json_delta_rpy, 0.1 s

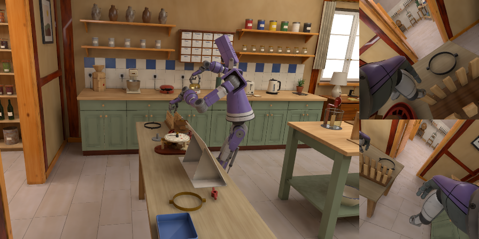R 372 -400 373, 0 0 -100, 97 26 0, 56, tips 15 11 125, 24 82 125, 6 82 125, -10 40 66. L 513 73 168, 5 2 -100, -93 -37 -5, 9, tips 15 -29 124, 15 -63 125, 6 -43 75, -10 -40 67. Base. Camera 100 2430 779, 14 -95 -27, -99 -16 5

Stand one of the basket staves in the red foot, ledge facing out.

{"right": {"grip": 0.59}, "left": {"position": {"x": 2.2, "y": -6.1, "z": -5.7}, "rotation": {"roll": 0.0, "pitch": 0.0, "yaw": 0.6}}}
